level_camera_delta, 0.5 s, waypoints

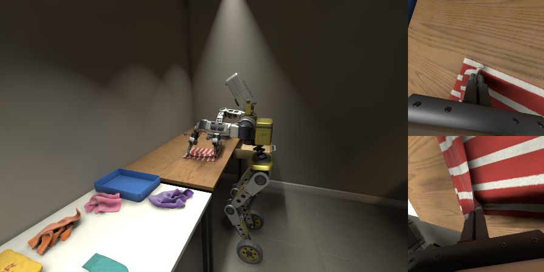R 75 565 1319, -14 88 -46, 27 48 84, 2. L -155 564 1392, -40 83 -38, 12 46 88, 2. Base. Camera 1430, -1 29 96, 100 3 0

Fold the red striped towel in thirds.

R502504506509500497502 L503503507509503497498 B500500500
